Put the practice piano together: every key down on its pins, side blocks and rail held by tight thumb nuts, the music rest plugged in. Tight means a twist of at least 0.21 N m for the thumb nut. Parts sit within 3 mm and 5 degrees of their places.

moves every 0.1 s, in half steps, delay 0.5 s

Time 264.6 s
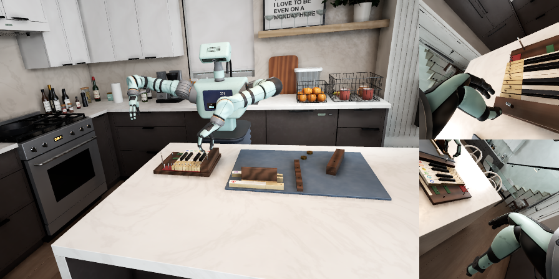C519 R389585613500600500496500400080t513490603i520589604m505590605e383549709 L491608525498600502577501563028t513481605i520441605m505440605e572551576

L557538466499458496500
L539548476499472498500
L521546487499486498500
L508536498
L503520503
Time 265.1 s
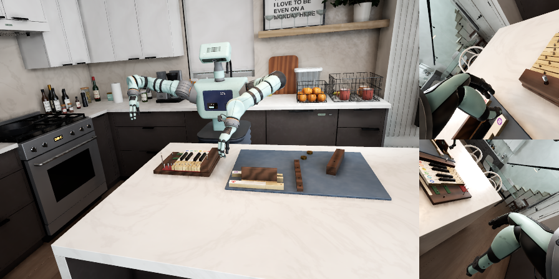C519 R389585613500600500496500400080t513490603i520589604m505590605e383549709 L510612512499600501536500593028t513481605i520441605m505440605e576546578

L501504504
hold
hold
hold
hold
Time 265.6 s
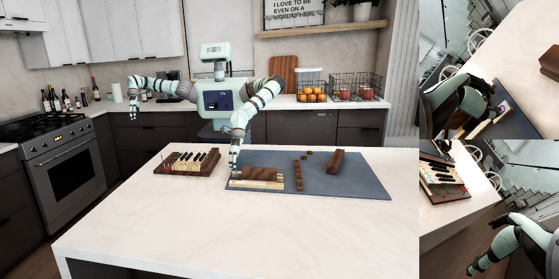C519 R389585613500600500496500400080t513490603i520589604m505590605e383549709 L515623509500600501524499597028t513481605i520441605m505440605e574551576

hold
hold
L502498499
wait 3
L502502508498498501500
L503510510
L505516511
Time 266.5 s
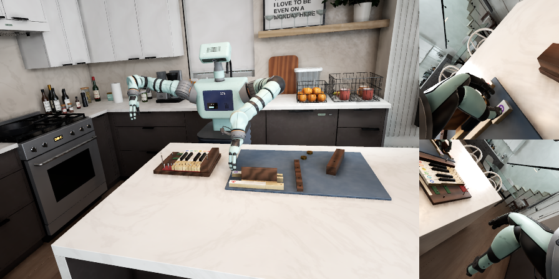C519 R389585613500600500496500400080t513490603i520589604m505590605e383549709 L515623509500600500524500597028t513481605i520441605m505440605e574551576

L505520511
L504522507
L503522503
L502516501
L503512503
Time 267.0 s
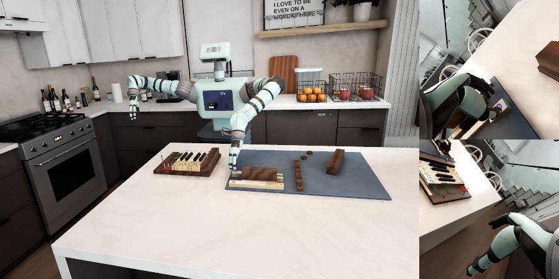C519 R389585613500600500496500400080t513490603i520589604m505590605e383549709 L515625510500600500523501597028t513481605i520441605m505440605e574552576

hold
hold
hold
L501498502t500495500i500505500m500505500
hold
